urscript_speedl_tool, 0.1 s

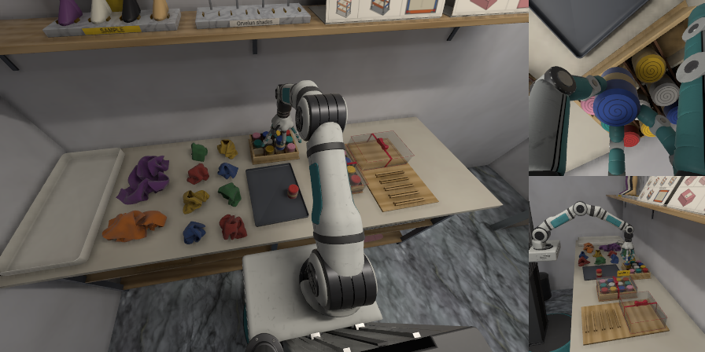R 85 697 744, -1 100 0, -16 0 99, 45, tips 0 -31 146, 99 -32 141, 18 25 146, -18 24 146, -93 -30 144. Base. Camera 854, 0 81 59, 100 0 0

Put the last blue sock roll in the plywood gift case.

speedl(in_tool([-0.036, 0.056, 0.066, 0.00, 0.00, 0.00]), a=5)
rq_move(206)
set_thumb([0.000, 0.000, 0.000])
set_index([0.000, 0.000, 0.000])
set_middle([0.000, 0.000, 0.000])
set_ring([0.000, 0.000, 0.000])
set_little([0.000, 0.000, 0.000])
set_base([0.000, 0.000, 0.00])
